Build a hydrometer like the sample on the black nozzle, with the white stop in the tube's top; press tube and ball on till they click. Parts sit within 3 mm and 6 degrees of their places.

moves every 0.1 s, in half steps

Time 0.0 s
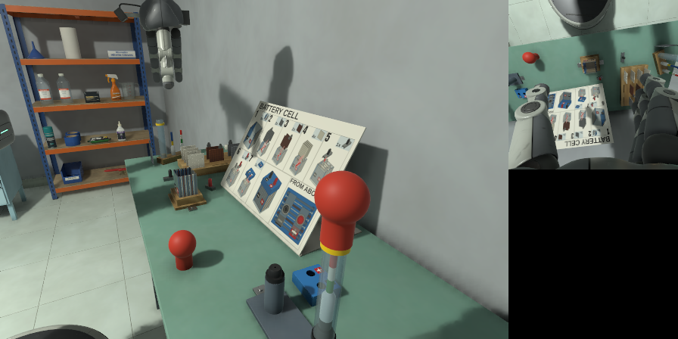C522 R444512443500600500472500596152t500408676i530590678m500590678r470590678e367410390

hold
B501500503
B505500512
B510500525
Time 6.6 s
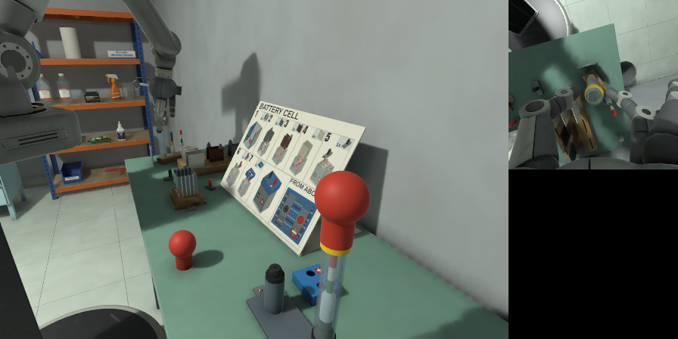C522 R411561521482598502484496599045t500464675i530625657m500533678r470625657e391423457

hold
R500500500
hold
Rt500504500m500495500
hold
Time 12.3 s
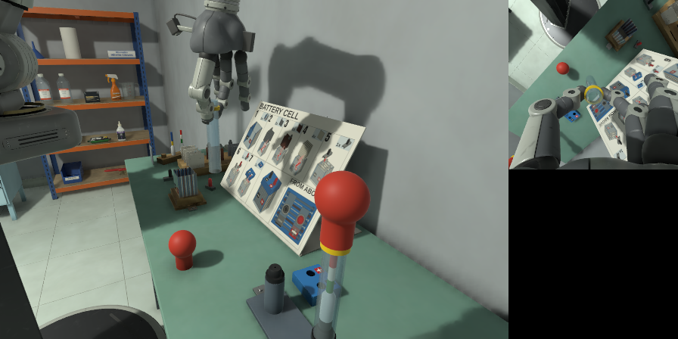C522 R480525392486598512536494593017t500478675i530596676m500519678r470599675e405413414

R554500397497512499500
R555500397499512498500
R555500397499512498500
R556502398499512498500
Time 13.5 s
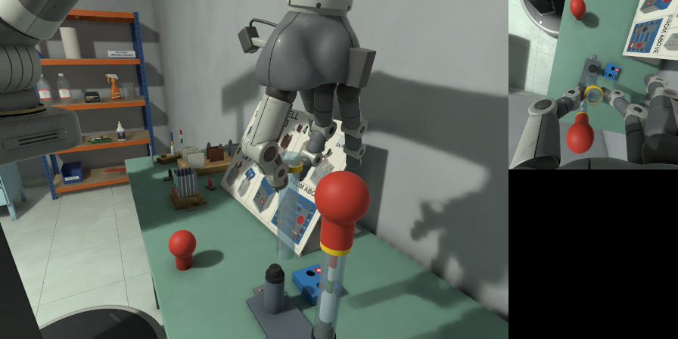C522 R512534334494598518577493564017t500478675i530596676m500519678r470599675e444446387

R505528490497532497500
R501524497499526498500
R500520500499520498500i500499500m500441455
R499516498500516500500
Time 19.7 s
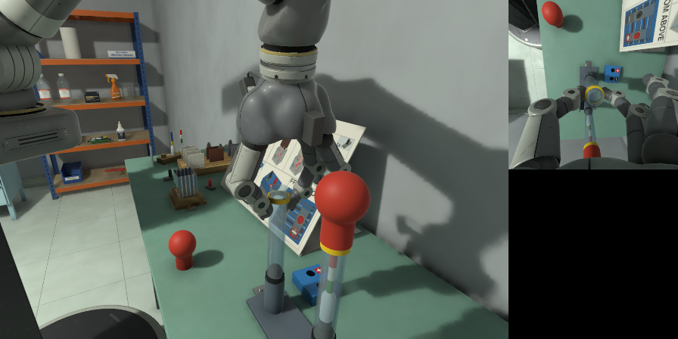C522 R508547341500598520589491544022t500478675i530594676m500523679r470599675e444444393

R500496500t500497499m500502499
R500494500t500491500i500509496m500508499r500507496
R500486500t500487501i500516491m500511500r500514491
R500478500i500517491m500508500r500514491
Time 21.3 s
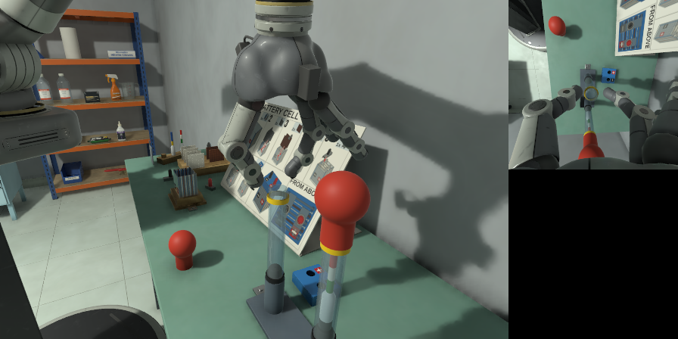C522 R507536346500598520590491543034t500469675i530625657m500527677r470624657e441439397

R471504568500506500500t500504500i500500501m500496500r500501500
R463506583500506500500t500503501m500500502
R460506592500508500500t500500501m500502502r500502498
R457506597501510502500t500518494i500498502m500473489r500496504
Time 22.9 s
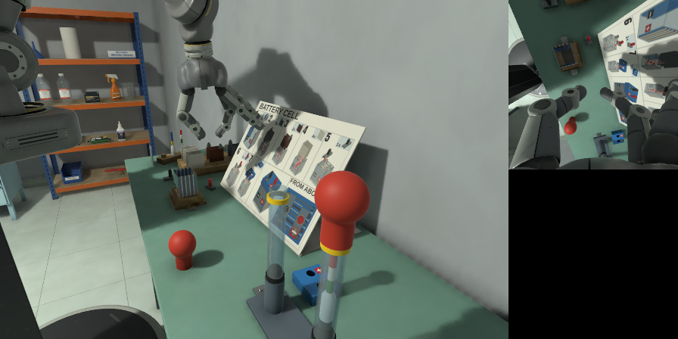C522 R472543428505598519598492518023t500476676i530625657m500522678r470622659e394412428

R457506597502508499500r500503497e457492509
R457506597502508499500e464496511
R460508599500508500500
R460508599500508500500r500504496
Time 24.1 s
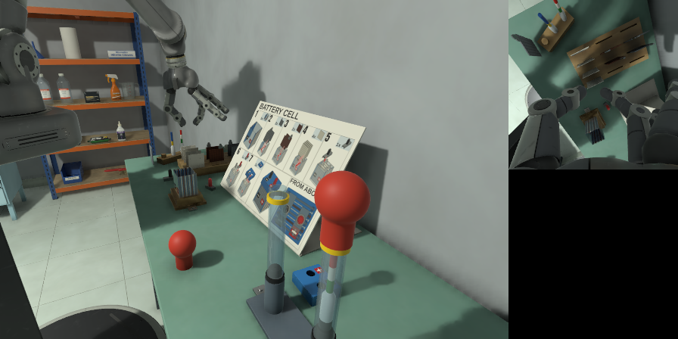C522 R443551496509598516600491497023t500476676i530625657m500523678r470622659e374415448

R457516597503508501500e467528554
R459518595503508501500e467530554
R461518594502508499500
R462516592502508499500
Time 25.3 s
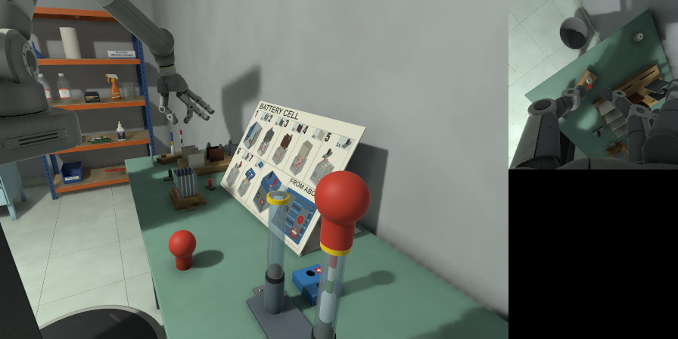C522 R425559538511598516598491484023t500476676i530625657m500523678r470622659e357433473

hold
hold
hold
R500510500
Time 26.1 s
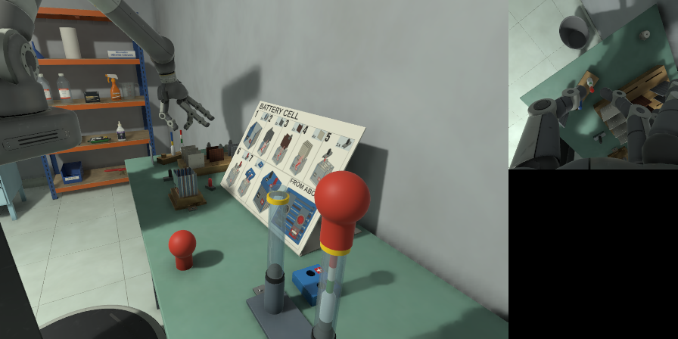C522 R425566538511598516598491484023t500476676i530625657m500523678r470622659e359436476

R499524498
R499516498
R500510500
hold
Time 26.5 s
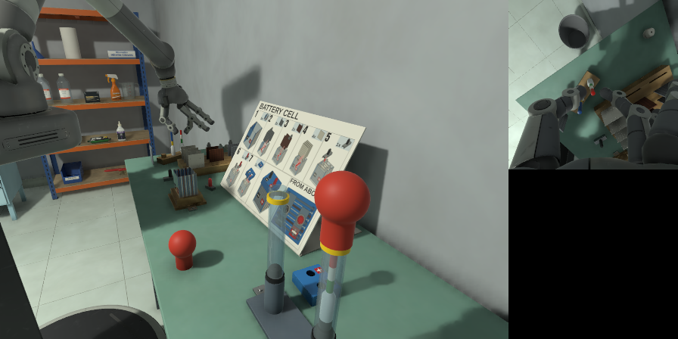C522 R424569537511598516598491484023t500476676i530625657m500523678r470622659e360437478

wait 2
Rt500504500m500496500r500503497
Rm500495500
Rt500505500
Rt500504500m500495500
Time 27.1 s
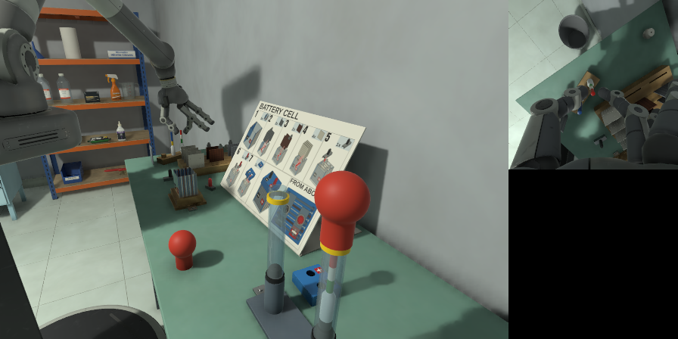C522 R425569537511598516598491484017t500479676i530625657m500519678r470621660e360437478

Rt500504500m500495500
Rt500504500m500495500
Rt500504500m500495500
Rt500504500m500495500
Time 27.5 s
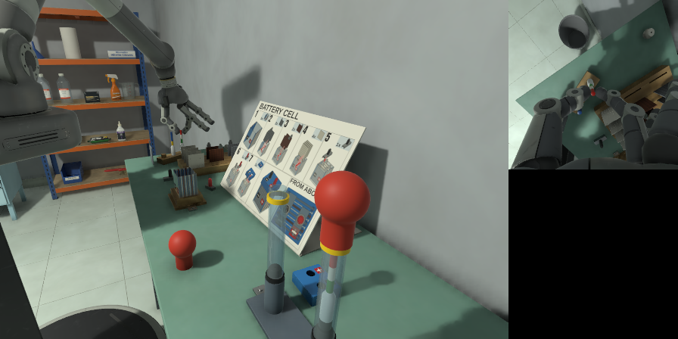C522 R425569537511598516598491484005t500484676i530625657m500513678r470621660e360437478

Rt500499500m500499500
Rt500502499i500499501m500495498r500503498
Rt500505498i500493506m500491496r500499501
Rt500508497m500489495r500494505
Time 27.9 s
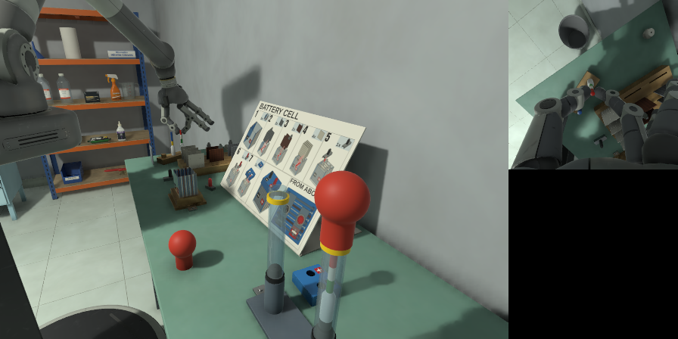C522 R425569537511598516598491484003t500484676i530621660m500511678r470622660e360437478

R500498500i500492506r500492506
R500490500t500508497i500492506r500491507
R500482500i500492506m500489496r500492506
R501474497i500492505r500492505
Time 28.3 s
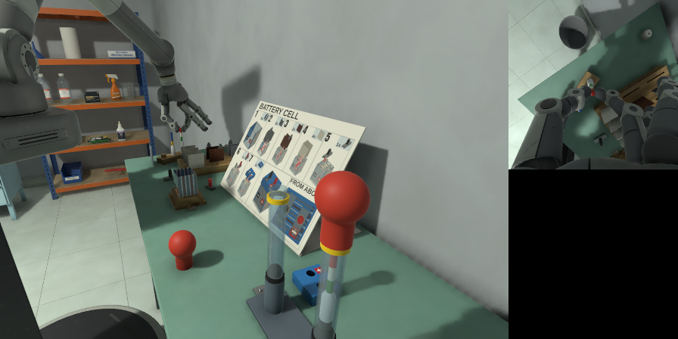C522 R425566537511598516598491484003t500485675i530611667m500511678r470611668e359436477

R499468498i500492505r500495503
R498470501i500492505r500497502
R500474500i500492505m500489495r500495503
R502482499i500492504r500495503
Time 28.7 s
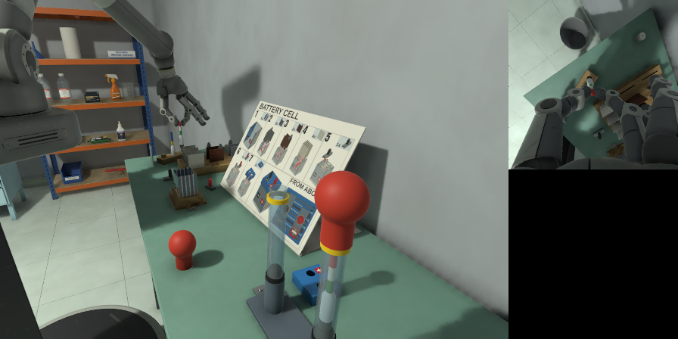C522 R424560537511598516598491484002t500485676i530601673m500511678r470604672e358433473

R502488499r500498501
Ri500496502r500498501
Ri500497501
hold
Rr500498501
R500498500
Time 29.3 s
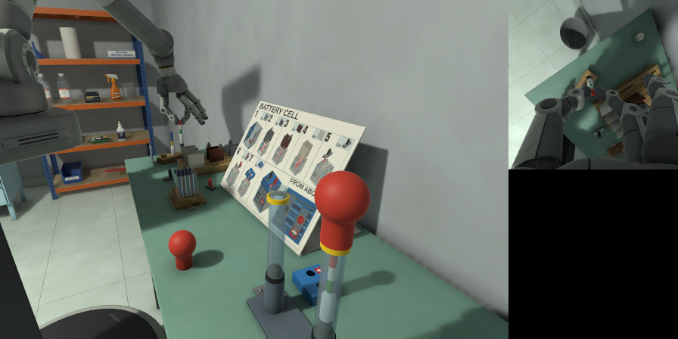C522 R425559537511598516598491484002t500485676i530595676m500511678r470602674e358433473

R500484500
R500468500
R499448498r500498501
R499430498e487476471
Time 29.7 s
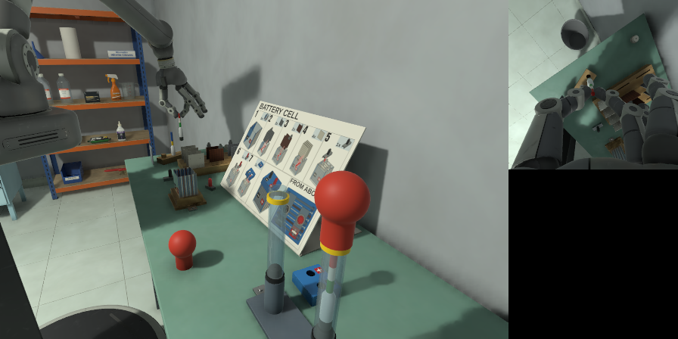C522 R425550537511598516598491484002t500485676i530595676m500511678r470600675e357430470

R500408500e486472462
R500394500e492468456
R504386492e499464450
R509386482e504464446
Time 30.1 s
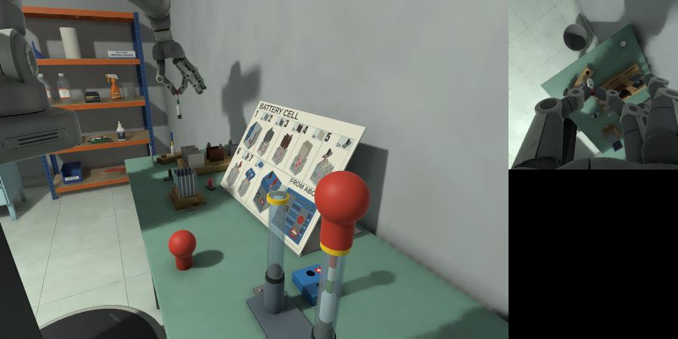C522 R425527536512598517598491484002t500485676i530595676m500511678r470599675e355422459

R516392465e510464440
R524400449499498503500e516462432
R532418429498496501500
R539436412498496501500
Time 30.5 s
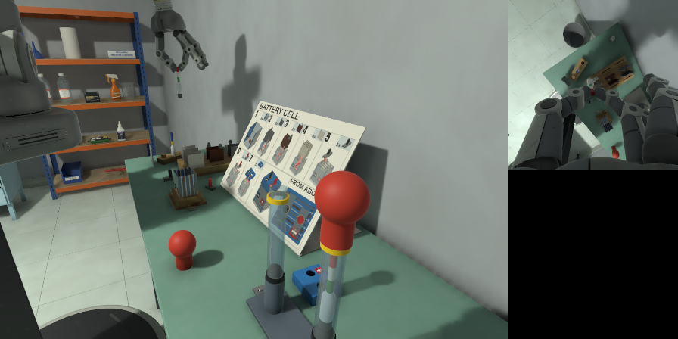C522 R431506523511598517599491486002t500485676i530595676m500511678r470599675e358413443

R542458401498496501500
R545478396
R541490405498498501500
R536498415498496501500
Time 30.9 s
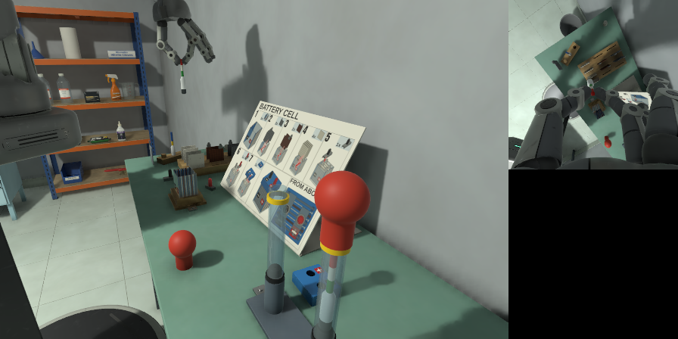C522 R440502502510598517599492488002t500485676i530595676m500511678r470599675e369407421

R535502418e575496391
R537502413498498501500e565506394
R540498408498496501500
R538500408
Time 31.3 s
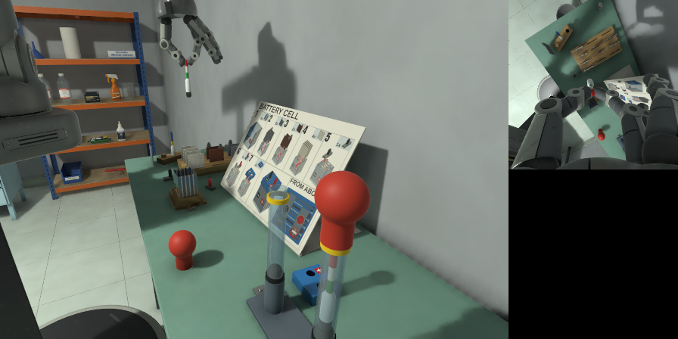C522 R449502482510598517599492491002t500485676i530595676m500511678r470599675e384408396

R536500409499496498500
R539500410e489508447
R540500408498498501500e469500476
R540500408498496501500e465496488
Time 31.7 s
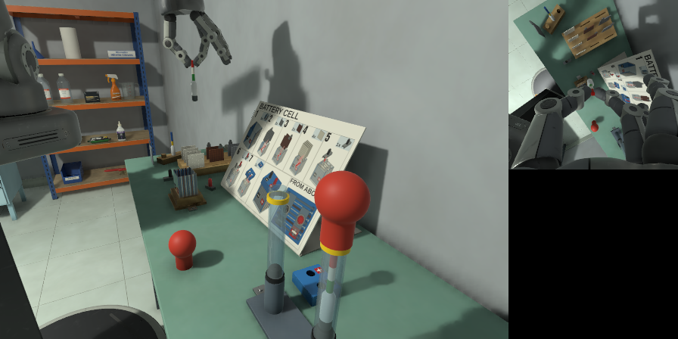C522 R457502462510598518599491493002t500485676i530595676m500511678r470599675e383410383

R542500401498496501500e463496497
R546502393498496501500e462492514
R546502393e466490532
R547500395497498499500e474486550
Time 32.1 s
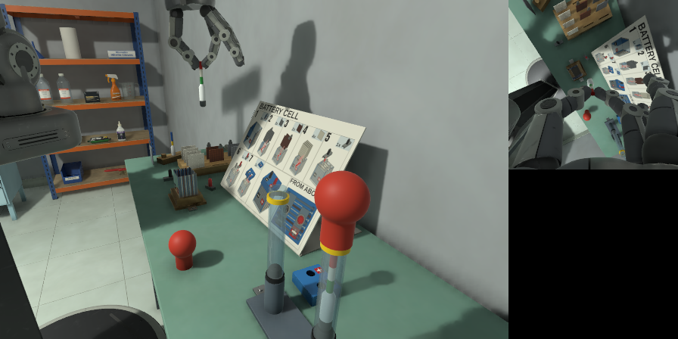C522 R467502438509598518600492496002t500485676i530595676m500511678r470599675e375408385

R548500393497496499500e488486567
R545502398498496501500e505490570
R538502415e517496562
R532502429499496498500e523498566
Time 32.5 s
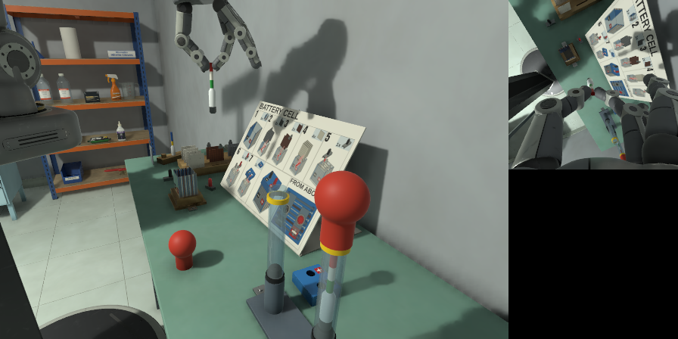C522 R476502417508598518600492498002t500485676i530595676m500511678r470599675e375406399

R531502432
R533504427498498501500
R536504422498498501500
R537506417497498499500
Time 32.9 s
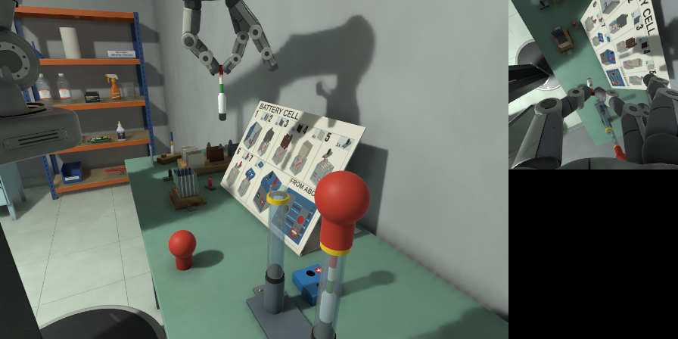C522 R484503400508598518600492500002t500485676i530595676m500511678r470599675e386408418

R534506416499496498500
R534508416
R538508415500498500500
R541508410498496501500
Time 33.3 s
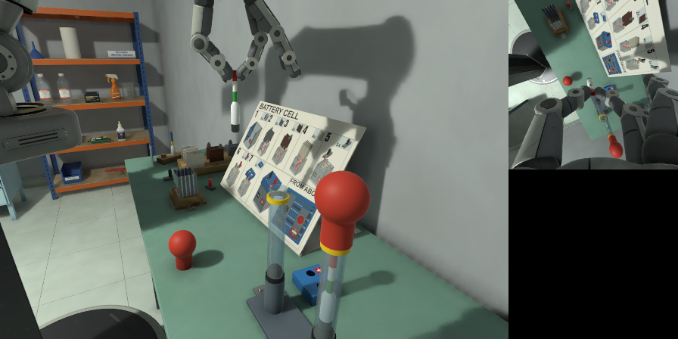C522 R492505381507598518600492503002t500485676i530595676m500511678r470599675e404414422

R541510403
R541512399499498498500
R541512403499498498500
R537512411499498498500
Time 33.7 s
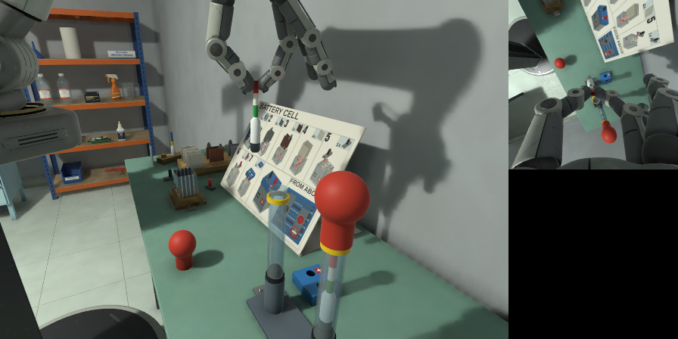C522 R500507362507598518600492505002t500485676i530595676m500511678r470599675e423423414

R532510423499498498500e556538457
R528508435499498498500e545536463
R524506449499498498500
R518504459
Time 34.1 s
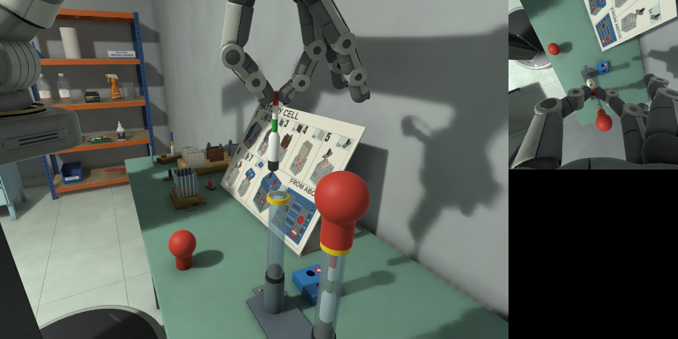C522 R507509346507598519599492507002t500485676i530595676m500511678r470599675e433431404

R511502469
R507502481
R504500492
R501500497
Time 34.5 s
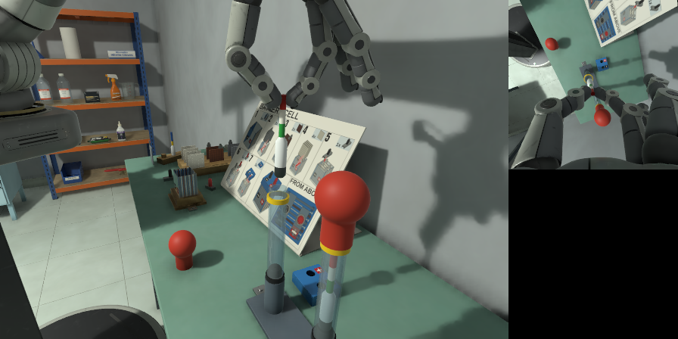C522 R509510342507598518599491507002t500485676i530595676m500511678r470599675e436434400

hold
hold
hold
R497510499
R495520497500498500500
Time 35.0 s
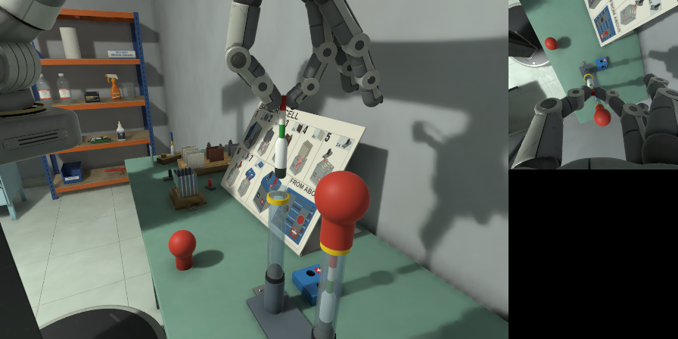C522 R509510342507598518599491507002t500485676i530595676m500511678r470599675e436434400

R497526497
R499526498
R500530500
R500538500
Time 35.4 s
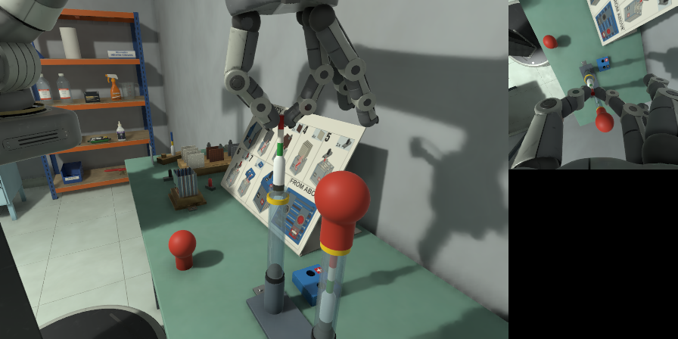C522 R508517341507598518599491508002t500485676i530595676m500511678r470599675e437435400

R500550500
R500558500e518518509
R498556501
R500550500
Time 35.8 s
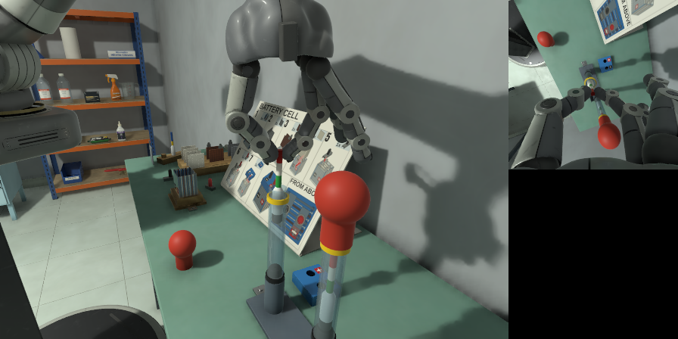C522 R508529341507598519599491508002t500485676i530595676m500511678r470599675e441439401

R500540500
R500530500
R499520503
R498512501
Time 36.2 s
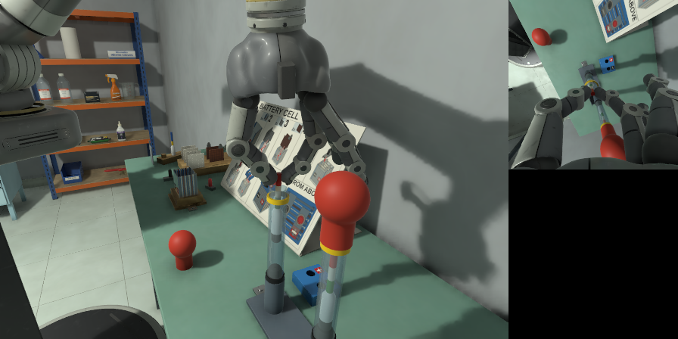C522 R508536341507598519599491508002t500485676i530595676m500511678r470599675e442441401

R500504500
hold
hold
hold
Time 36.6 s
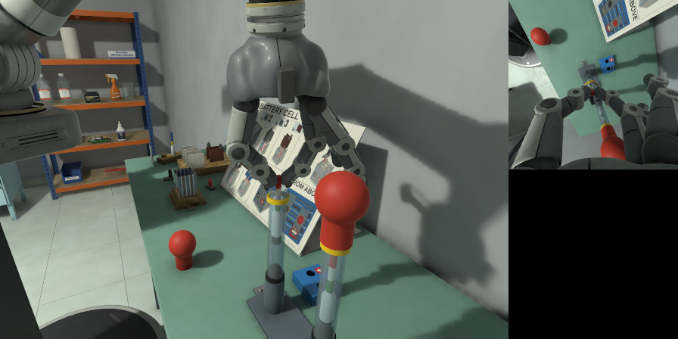C522 R508537341507598518599491508002t500485676i530595676m500511678r470599675e443441401

Rt500504498m500495498
R500498500t500500501m500499500
R500496500t500498500m500501500
R498494501t500497500m500502500
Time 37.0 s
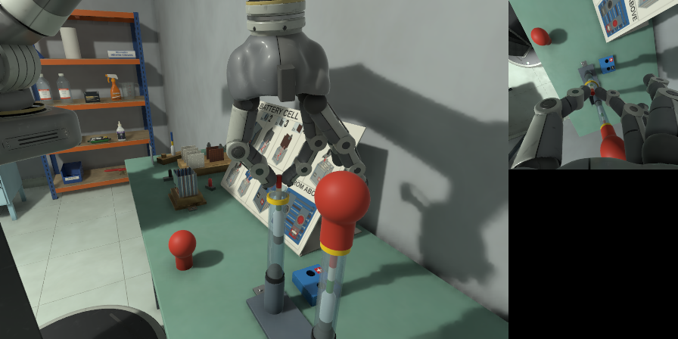C522 R508536341507598518599491508006t500483676i530595676m500513678r470599675e443441401

R498490501t500496499m500504499
R500484500t500492500i500509496m500509500r500507496
R500484500t500488500i500517491m500514500r500515491
R500490500t500491500i500517490r500516490
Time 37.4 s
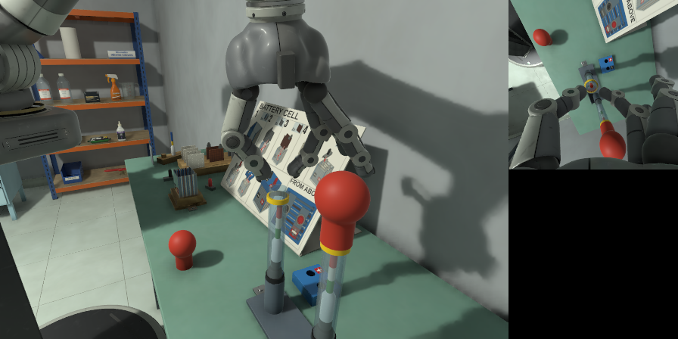C522 R508533341507598518599491508026t500474676i530607670m500523678r470609669e442440401

Rt500494500i500516489r500513491
Ri500514490r500509493
Ri500510492r500507494
Ri500506495r500506495
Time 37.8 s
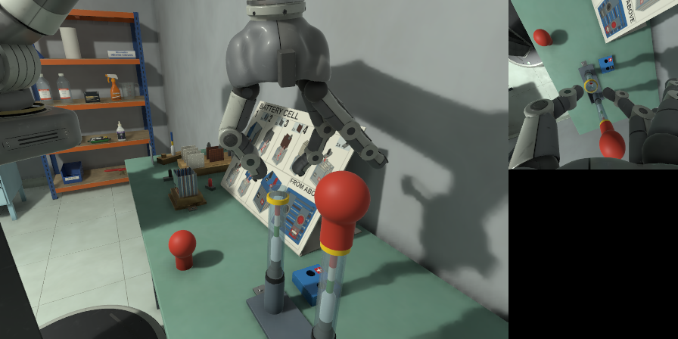C522 R508533341507598518599491508034t500470676i530622659m500528678r470620661e441440401

Rr500505496
hold
hold
hold
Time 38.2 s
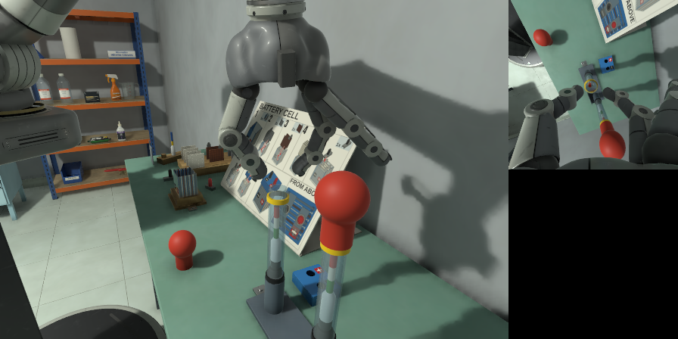C522 R508533341507598518599491508034t500470676i530625657m500528678r470624657e441440401

hold
hold
hold
hold
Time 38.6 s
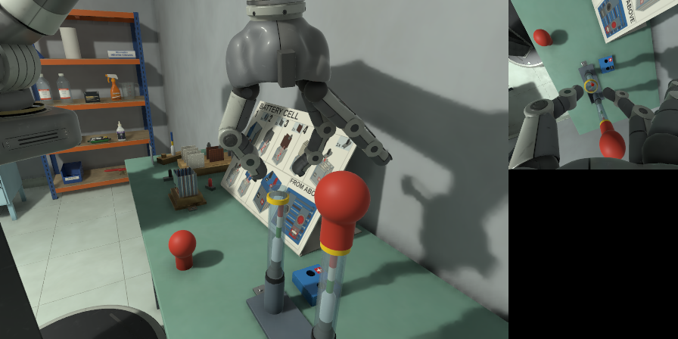C522 R508533341507598518599491508034t500470676i530625657m500528678r470625657e441440401

hold
hold
hold
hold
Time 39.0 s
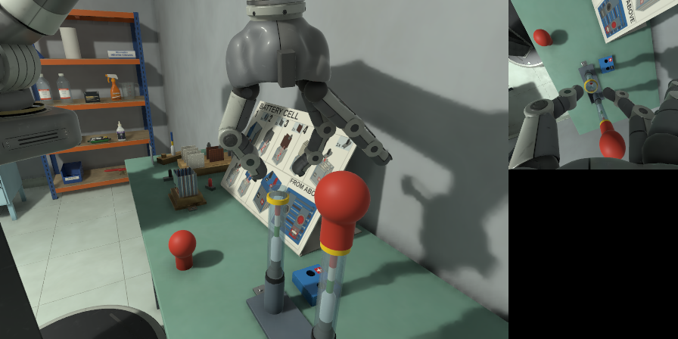C522 R508533341507598518599491508034t500470676i530625657m500528678r470625657e441440401

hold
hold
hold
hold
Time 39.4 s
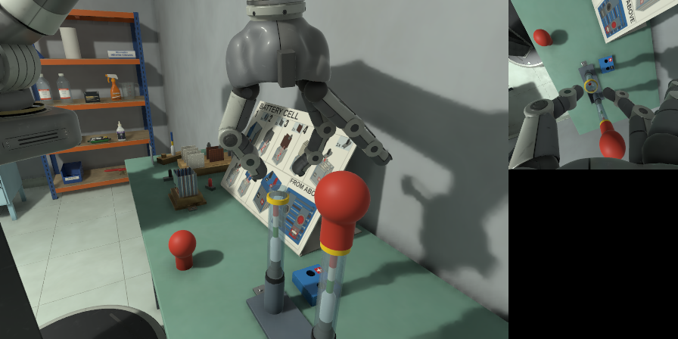C522 R508533341507598518599491508034t500470676i530625657m500528678r470625657e441440401

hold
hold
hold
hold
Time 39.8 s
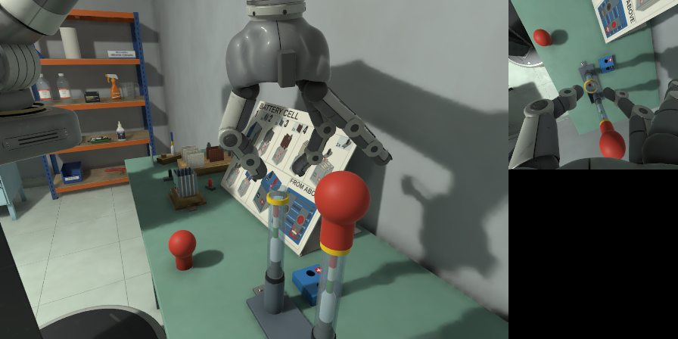C522 R508533341507598518599491508034t500470676i530625657m500528678r470625657e441440401

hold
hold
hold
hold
